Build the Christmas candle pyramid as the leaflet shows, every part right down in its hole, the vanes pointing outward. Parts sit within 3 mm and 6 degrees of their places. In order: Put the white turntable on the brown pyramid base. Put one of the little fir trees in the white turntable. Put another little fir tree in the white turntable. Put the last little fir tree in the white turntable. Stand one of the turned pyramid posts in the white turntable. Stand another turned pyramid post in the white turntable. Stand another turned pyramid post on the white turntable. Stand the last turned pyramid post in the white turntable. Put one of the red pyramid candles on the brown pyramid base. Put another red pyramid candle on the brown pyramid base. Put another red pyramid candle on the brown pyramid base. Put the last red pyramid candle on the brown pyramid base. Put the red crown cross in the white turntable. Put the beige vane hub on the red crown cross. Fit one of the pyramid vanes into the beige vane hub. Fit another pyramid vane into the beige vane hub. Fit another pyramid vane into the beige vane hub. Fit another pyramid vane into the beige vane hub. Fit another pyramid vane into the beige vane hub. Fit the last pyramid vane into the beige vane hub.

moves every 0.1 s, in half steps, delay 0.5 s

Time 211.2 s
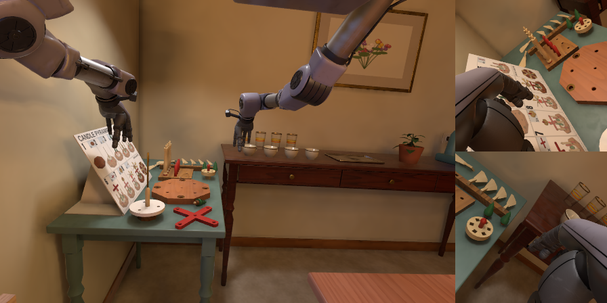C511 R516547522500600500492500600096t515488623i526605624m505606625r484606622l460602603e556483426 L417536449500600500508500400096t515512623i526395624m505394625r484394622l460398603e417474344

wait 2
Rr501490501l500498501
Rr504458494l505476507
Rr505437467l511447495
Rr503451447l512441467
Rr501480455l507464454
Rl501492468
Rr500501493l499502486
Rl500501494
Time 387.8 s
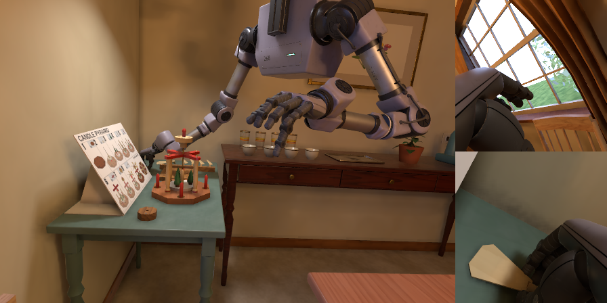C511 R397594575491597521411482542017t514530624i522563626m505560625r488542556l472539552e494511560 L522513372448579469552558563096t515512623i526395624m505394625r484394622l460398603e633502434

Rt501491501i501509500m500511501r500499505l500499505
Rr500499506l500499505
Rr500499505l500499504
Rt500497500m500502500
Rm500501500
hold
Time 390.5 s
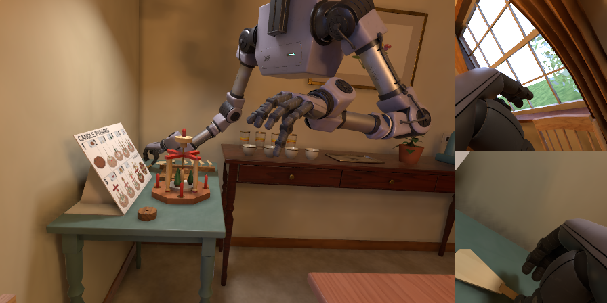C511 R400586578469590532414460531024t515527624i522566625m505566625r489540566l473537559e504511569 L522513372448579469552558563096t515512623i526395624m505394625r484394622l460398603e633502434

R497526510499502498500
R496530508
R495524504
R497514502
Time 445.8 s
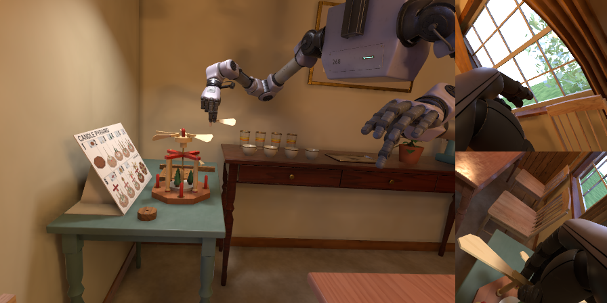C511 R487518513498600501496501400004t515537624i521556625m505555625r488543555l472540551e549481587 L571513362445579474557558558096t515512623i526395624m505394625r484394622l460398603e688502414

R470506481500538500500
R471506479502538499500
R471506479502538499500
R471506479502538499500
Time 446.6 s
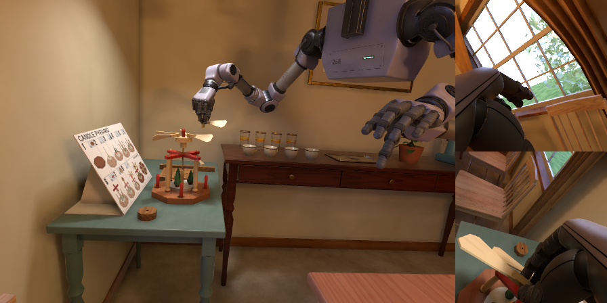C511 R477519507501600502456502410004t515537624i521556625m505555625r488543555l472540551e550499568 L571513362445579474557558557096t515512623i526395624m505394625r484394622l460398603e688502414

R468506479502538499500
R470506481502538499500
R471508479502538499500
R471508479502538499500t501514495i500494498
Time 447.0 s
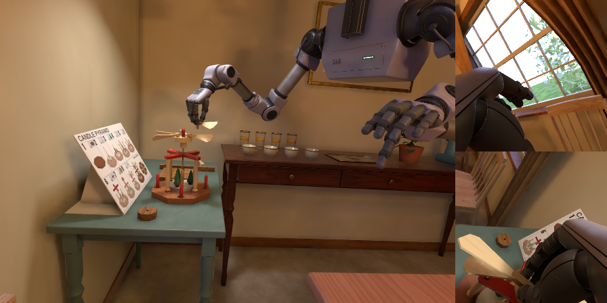C511 R471521503502600502433503426004t515537624i521556625m505555625r488543555l472540551e550507552 L571513362445579474557559557096t515512623i526395624m505394625r484394622l460398603e688502414

R471508479501540502500
R474510483501538502500
R480518488500530500500
R485522491500522500500
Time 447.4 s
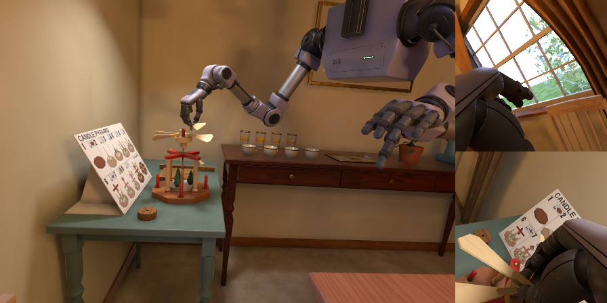C511 R465522499504600501415504448004t515537624i521556625m505555625r488543555l472540551e549510536 L571513362445579474557559558096t515512623i526395624m505394625r484394622l460398603e688502414

R492516496503512500500
R499506498
hold
R501500502500500500500
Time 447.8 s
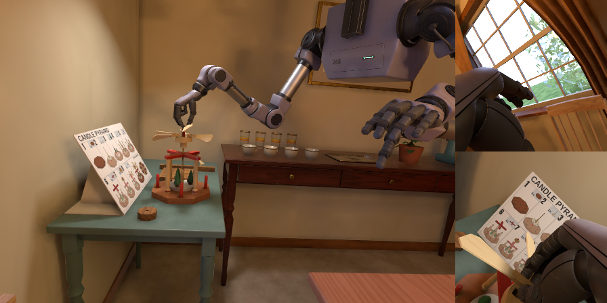C511 R459524495505600500404505473004t515537624i521557625m505555625r488543555l472540551e549511523 L571513362445579474557559558096t515512623i526395624m505394625r484394622l460398603e688502414

hold
R500502500
R501506502
R501508502
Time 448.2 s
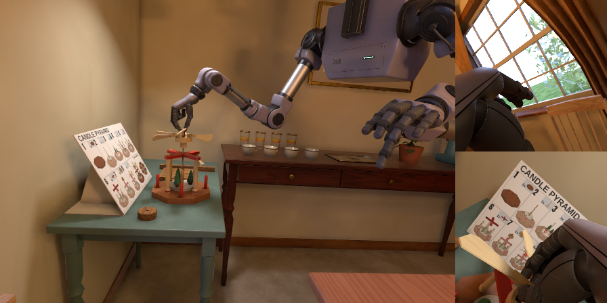C511 R458527494505600500402505480004t515537624i521557625m505555625r488543555l472540551e550511521 L571513362445579474557558557096t515512623i526395624m505394625r484394622l460398603e688502414

R501506502500498500500
R501508502
R501510502
R500512500
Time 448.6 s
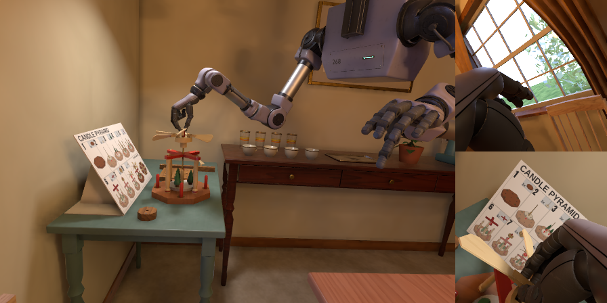C511 R458527494505600500402505480004t515537624i521557625m505555625r488543555l472540551e550511521 L571513362445579474557558558096t515512623i526395624m505394625r484394622l460398603e688502414

R500512500
R502512499
R503512500
R502512499500498500500
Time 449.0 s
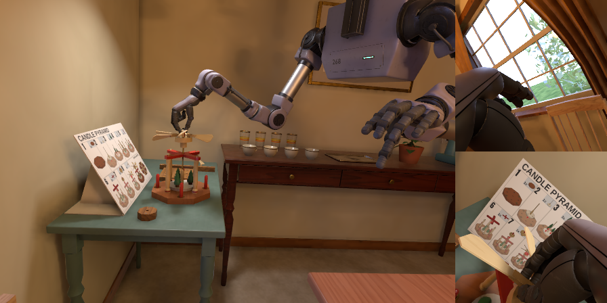C511 R458529495505600500402505479004t515537624i521557625m505555625r488543555l472540551e551512522 L571513362445579474557558558096t515512623i526395624m505394625r484394622l460398603e688502414

R500512500
hold
hold
hold
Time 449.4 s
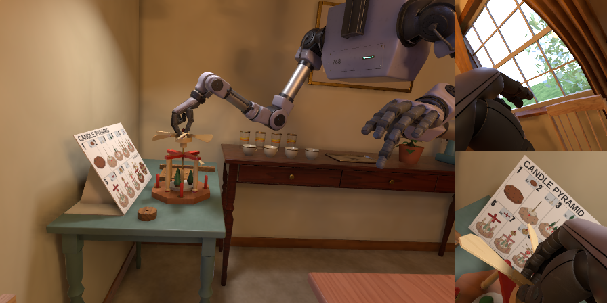C511 R458532494505600500402505479004t515537624i521557625m505555625r488543555l472540551e552512522 L571513362445579474557558557096t515512623i526395624m505394625r484394622l460398603e688502414

R501502502
Rt501510497i500495499m500495498
Rt500503499i500498499m500498499
Rt500499500i500500499m500501500
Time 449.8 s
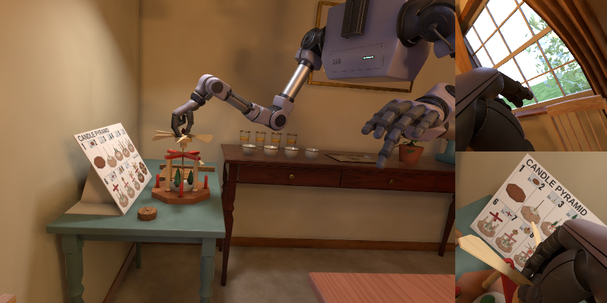C511 R458533494505600500402505478004t515537624i521557625m505555625r488543555l472540551e552512522 L571513362445579474557558557096t515512623i526395624m505394625r484394622l460398603e688502414

Ri500501500
Ri500501500m500501500
R500500500t500499500i500501500m500501500
Rt500497500i500503500m500503500
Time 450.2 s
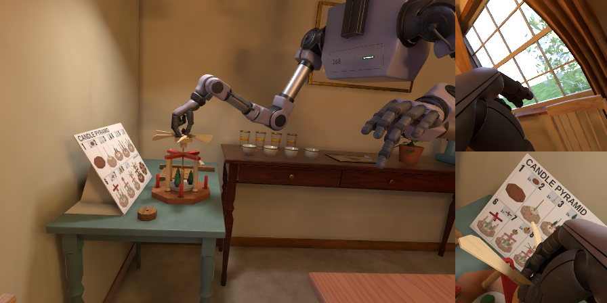C511 R459533495505600500402505478005t515537624i521557625m505556626r488543555l472540551e552512522 L571513362445579474557558558096t515512623i526395624m505394625r484394622l460398603e688502414

Rt500494500i501506500m500508500r500499503l500499502
Rt500496500r500497506l501498505
Rm500504500r500498507l501497506
R500496500i500500501r500499506l500499505
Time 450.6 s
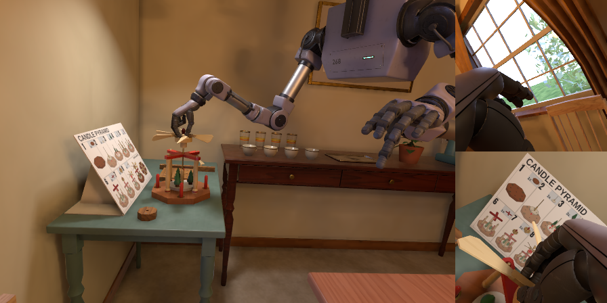C511 R459533495505600500402505479008t515535624i521559625m505557626r488543555l472540551e552512522 L571513362445579474557558558096t515512623i526395624m505394625r484394622l460398603e688502414

R501476502i500499500m500499500r500500504l500500504
R503456508i500499500r500500503l500500502
R509450528
R519462554
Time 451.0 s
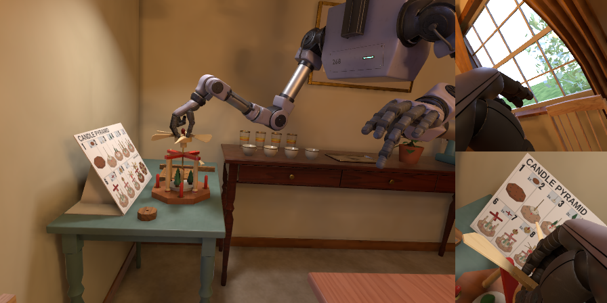C511 R459533495505600500402505479019t515530624i522564625m505565626r489541561l473538555e552512522 L571513362445579474557558558096t515512623i526395624m505394625r484394622l460398603e688502414

R528480582
R532498599l500500501
R534518608
R529530609
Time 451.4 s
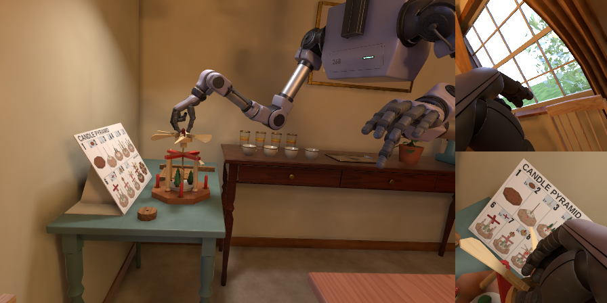C511 R459526497505600500402505479019t515530624i522564625m505564626r489541566l473538559e550512525 L571513362445579474557559557096t515512623i526395624m505394625r484394622l460398603e688502414

R523542604
R516552602498502501500
R511562598498506501500
R504568596497506500500
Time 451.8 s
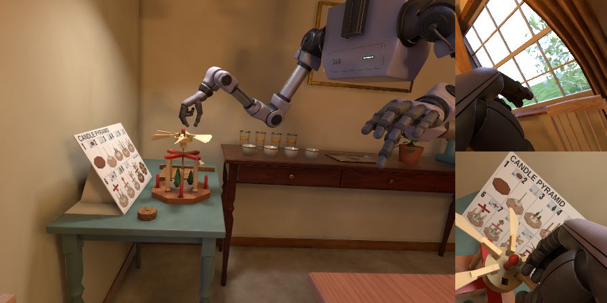C511 R466525516505600501402505479019t515530624i522564625m505564626r489541566l473538560e555508554 L571513362445579474557558557096t515512623i526395624m505394625r484394622l460398603e688502414

R497572591496506501500
R496574589497506502500
R497578586498506501500
R495578588500506503500
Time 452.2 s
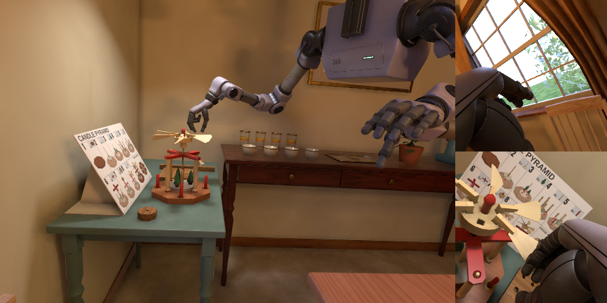C511 R470535538505600500402505480019t515530624i522564625m505564626r489541566l473538560e562492584 L571513362445579475557558558096t515512623i526395624m505394625r484394622l460398603e688502414

R495576588498506504500
R497576591
R497574591498506501500
R498574588498506501500
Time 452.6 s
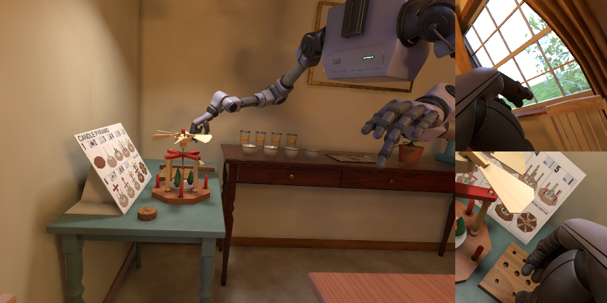C511 R469551556504600498401504484019t515530624i522564625m505564626r489541566l473538560e566484592 L571513362445579474557558558096t515512623i526395624m505394625r484394622l460398603e688502414

R498572585500506503500
R498570582500506503500
R499562574
R499550557501504502500
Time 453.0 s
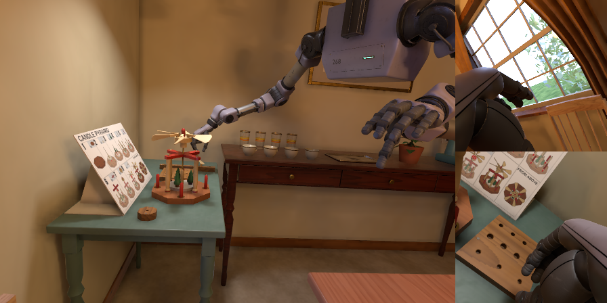C511 R468567575503600496401503488019t515530624i522564625m505564626r489541566l473538560e566487590 L571513362445579474557558558096t515512623i526395624m505394625r484394622l460398603e688502414

R499538531
R500534513
R500520500
hold
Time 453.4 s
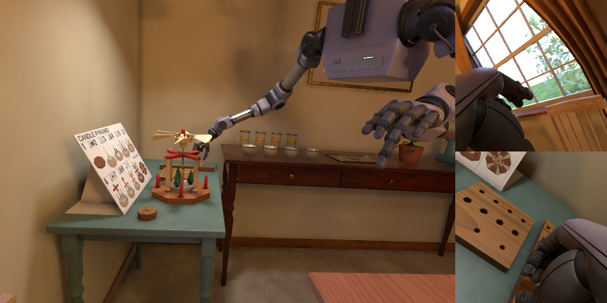C511 R468582592502600495400501491019t515530624i522564625m505564626r489541566l473538560e560492583 L571513362445579474557558558096t515512623i526395624m505394625r484394622l460398603e688502414

hold
hold
Rt500502500i500498500m500498500
Rt500505500i500495500m500495500
